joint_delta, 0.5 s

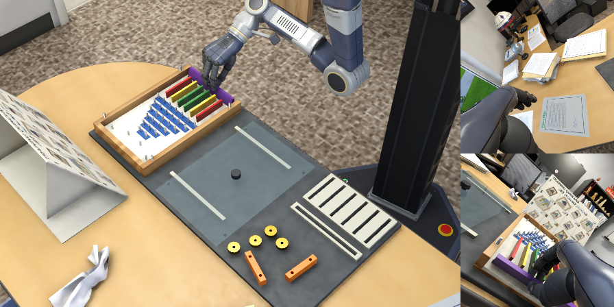R joints 89 -5 9 104 58 -90 -80, 225 -483 57, 35 -10 -93, 91 -19 36, 3, tips 15 38 124, 24 56 125, 6 56 125, -10 43 56, -22 42 51. L joints 74 82 -32 115 83 -115 29, 371 334 413, 0 0 -100, -100 0 0, 96, tips 15 12 123, 21 -106 124, 4 -106 125, -13 -107 122, -28 -104 102. Torso joints 554. Base. Camera 1179 297 1189, -52 -40 -76, -58 82 -4

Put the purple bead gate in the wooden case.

R471515478528415495567497t502515495i498493497m500492496r500500500l501499501 L500500500500499500500500 B500500500
